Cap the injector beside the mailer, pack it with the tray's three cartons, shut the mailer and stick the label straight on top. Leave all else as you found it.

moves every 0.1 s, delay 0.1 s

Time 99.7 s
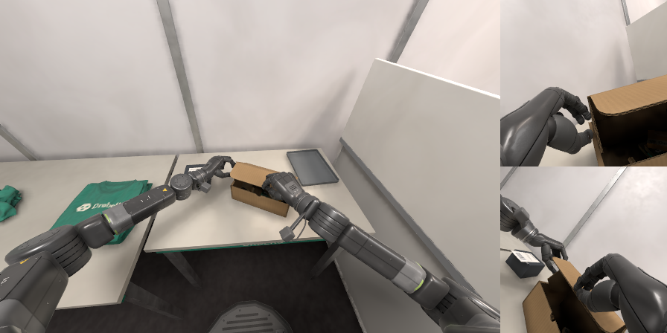C543 R516610342463574557460432562000t515546622i524553625m506552625r490543555l478542550e609613261 L483623378563568536474563427014t514466624i523438625m506437625r490460566l478461560e397595282

Rm499499500r500499504l501499503 L522494511502519517500t501503501
Rl501499502 L525497510502519517500e529480529
Ri500498499r500500502 L527499509502519518500e535483528
Rl501500501 L530502508501519518500i501497501e541483527
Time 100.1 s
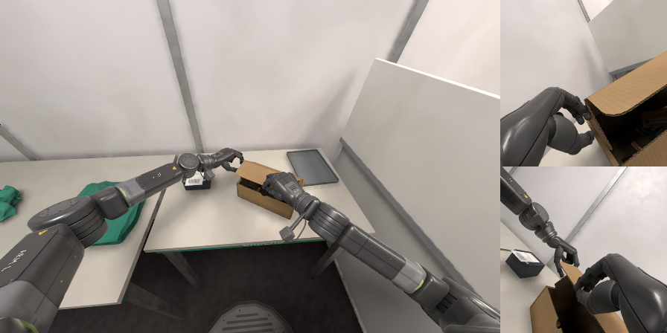C543 R516611342463574557460432562000t515545622i524553626m505552625r490542559l478540554e609613261 L491622382553581523442555440017t515470625i523438625m506437625r490460566l478461560e406584294

Rm500499499 L532504507501518518500
Rl500500501 L531507503501517517500i501497501
L527510499502516516500i501497501
Rm501499500 L519512493501512512500
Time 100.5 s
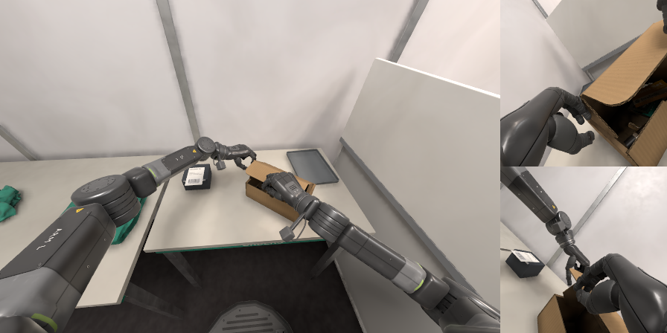C543 R516610342463574557460432562000t515545622i525552625m505552625r490542560l479540555e609613261 L502625385536592513418538458018t515470625i524437625m506437625r490460566l478461560e423577304

L510513488501507507500
L503509489
Rm500498499 L500504494500501501500
hold
